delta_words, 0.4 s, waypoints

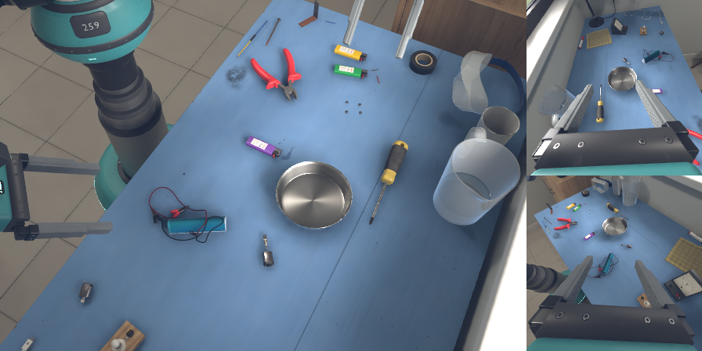R -236 595 317, 70 64 31, 31 12 -94, 80. L 183 600 613, -31 60 -74, -90 7 43, 80. Camera 885, -1 86 51, 100 1 0

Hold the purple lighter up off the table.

R right 7 down 6 away 10 cw 1 close 32 L left 3 down 4 away 2 cw 1 tipright 2 close 41
